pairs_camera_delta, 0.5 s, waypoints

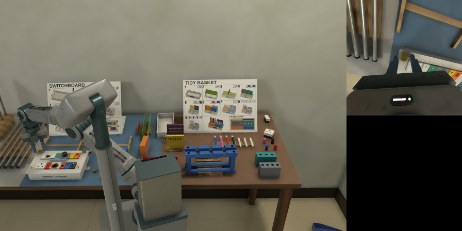R -678 171 1602, 2 84 54, 95 -19 26, 32. Base. Camera 1064, -2 -84 -54

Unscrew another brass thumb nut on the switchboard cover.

position x=+0 y=+2 z=+1 rotation rx=+1.7 ry=+59.8 rz=+38.0 | base forward=+0 left=+0 turn_left=+0.0
